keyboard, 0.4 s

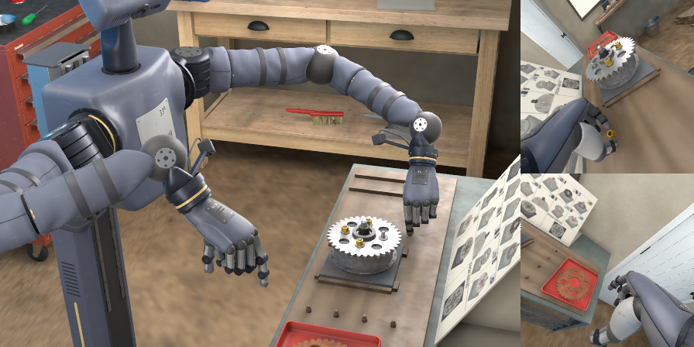R -66 724 1004, 0 100 0, 91 0 -42, 56, tips 15 -1 125, 15 95 126, 6 44 74, -10 40 65, -22 39 59. L 303 934 1451, 0 100 0, 23 0 97, 10, tips 15 -29 124, 15 -65 126, 7 -43 74, -10 -40 66, -21 -39 60. Base. Camera 1826, -2 48 88, 100 4 0

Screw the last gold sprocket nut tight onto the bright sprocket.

L> f3 q1 x1 thumb 0 -3 0 index 1 3 0
